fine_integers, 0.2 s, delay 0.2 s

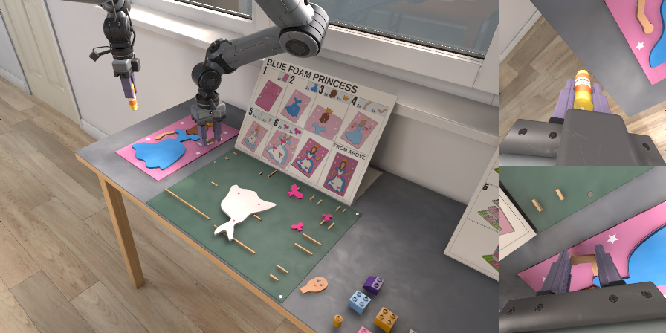R 251 -132 747, 0 1 -100, -79 61 0, 39. L 303 186 830, 0 0 -100, -94 -34 0, 26. Base. Camera -641 -607 1391, 75 28 -60, 36 -93 0
25102,-13217,74653,-13802,28132,106,3857,30318,18583,82984,25718,-18038,29,2588,0,0,0

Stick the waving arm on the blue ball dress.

25665,-11722,74534,-13774,28150,86,3753,30250,18563,82951,25767,-18048,-84,1500,1,1,0
